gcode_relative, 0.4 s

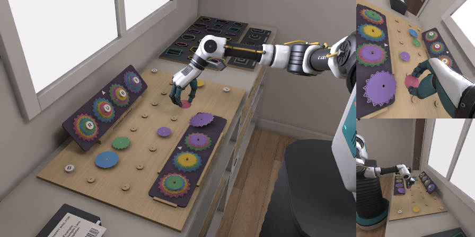R 439 -488 84, 1 0 -100, 80 60 1, 31, tips 15 22 125, 23 66 125, 7 71 126, -10 42 58, -22 41 53. Base. Camera 343 491 756, 10 -79 -61, -99 -14 2

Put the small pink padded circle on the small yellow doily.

G91 G1 X-17.8 Y103.7 Z4.6 A0.3 B-0.1 C10.1 S16.0
M100 (thumb) 0.9 4.5 -1.8
M100 (index) 0.0 -2.5 -1.3
M100 (middle) 0.1 -0.8 -0.9
M100 (ring) 0.0 0.8 -2.0
M100 (little) -0.7 1.6 -1.4
